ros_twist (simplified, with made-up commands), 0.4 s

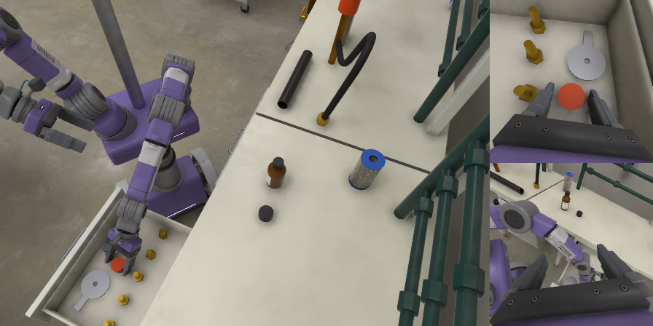R 356 -189 1294, 49 66 -57, 87 -31 39, 94. L 555 -285 905, 30 -54 -79, -87 -48 0, 65. Camera 990 -91 1983, -45 27 -85, 49 87 2

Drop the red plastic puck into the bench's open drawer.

right_twist: {linear: {x: 0.000, y: 0.000, z: 0.000}, angular: {x: 0.00, y: 0.00, z: 0.00}}
right_gripper: {position: 0.094}
left_twist: {linear: {x: -0.006, y: 0.012, z: 0.133}, angular: {x: 0.00, y: 0.00, z: 0.00}}
left_gripper: {position: 0.065}
